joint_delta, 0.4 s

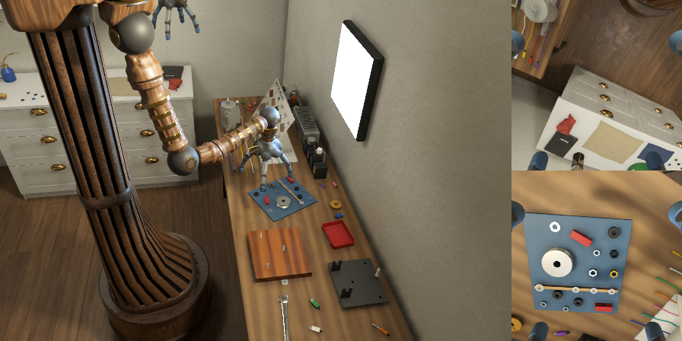R joints 62 15 -85 95 15 -97 -38, 554 -164 985, -1 0 -100, 46 89 -1, 195, tips 0 -110 179, 109 0 179, 0 109 179, -109 0 179. L joints 107 124 -111 139 100 -52 83, 330 529 1396, 0 -1 -100, -49 -87 0, 195, tips 0 110 179, 110 0 179, 0 -110 179, -110 0 179. Torso joints 717. Base. Camera 18 -1461 2166, 27 72 -64, 94 -33 2

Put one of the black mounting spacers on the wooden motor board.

R555505456502505508493500t500500500i500500500m500500500r500500500 L500500499500499500501500
